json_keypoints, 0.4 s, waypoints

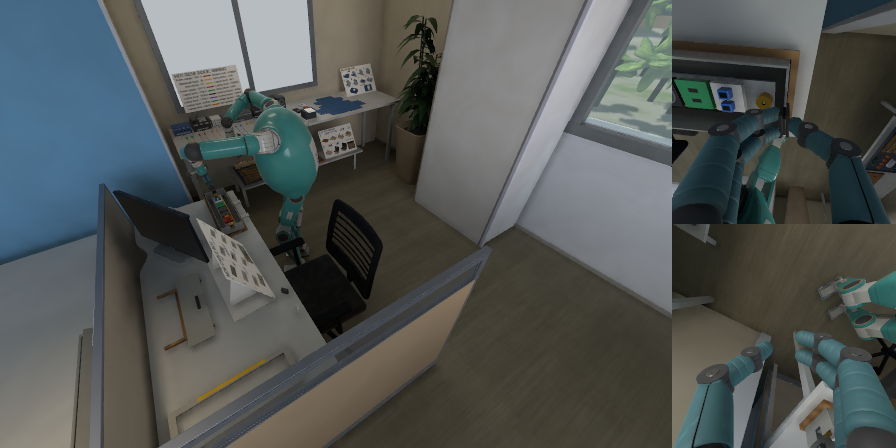R 351 -242 889, 0 -1 -100, -87 50 -1, 25, tips 0 -22 146, 12 21 146, -12 20 146. L 449 84 860, -17 -3 -98, 50 -86 -6, 6, tips 0 12 145, 12 -12 146, -12 -11 147. Base. Camera -288 1603 1815, -2 -75 -66, -100 5 -3
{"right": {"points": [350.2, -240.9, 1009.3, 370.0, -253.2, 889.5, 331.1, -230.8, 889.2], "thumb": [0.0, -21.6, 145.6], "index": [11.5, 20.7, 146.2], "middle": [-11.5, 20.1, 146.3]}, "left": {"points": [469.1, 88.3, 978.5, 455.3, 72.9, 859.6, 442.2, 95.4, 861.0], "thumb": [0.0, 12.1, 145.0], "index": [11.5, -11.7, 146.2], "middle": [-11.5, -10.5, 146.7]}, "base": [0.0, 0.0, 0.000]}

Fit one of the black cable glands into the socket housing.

{"right": {"points": [350.4, -240.8, 1009.3, 370.0, -253.0, 889.4, 331.5, -230.9, 889.1], "thumb": [0.0, -20.8, 146.2], "index": [11.5, 21.4, 146.0], "middle": [-11.5, 20.9, 146.0]}, "left": {"points": [469.9, 88.1, 971.4, 453.5, 75.4, 852.8, 443.8, 92.9, 853.9], "thumb": [0.0, -3.4, 138.0], "index": [11.5, -0.4, 141.1], "middle": [-11.5, 1.9, 141.2]}, "base": [0.0, 0.1, 0.000]}
